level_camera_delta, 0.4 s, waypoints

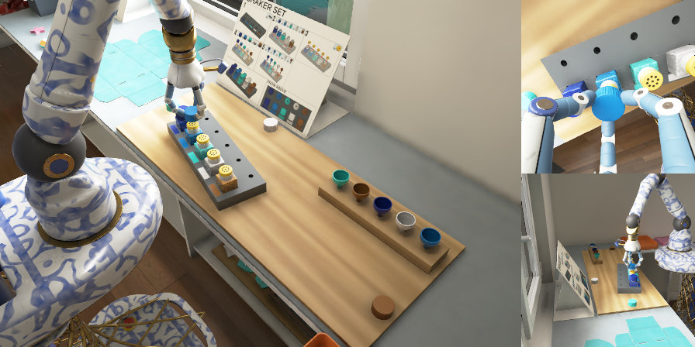R -191 657 925, 0 100 1, -36 1 -93, 34, tips 0 -24 145, 21 13 145, -21 13 145. Base. Camera 798, -2 69 72, 100 2 0

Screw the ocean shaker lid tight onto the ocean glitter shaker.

R498502498500496500485t500526485i468479477m533482478 B500500500
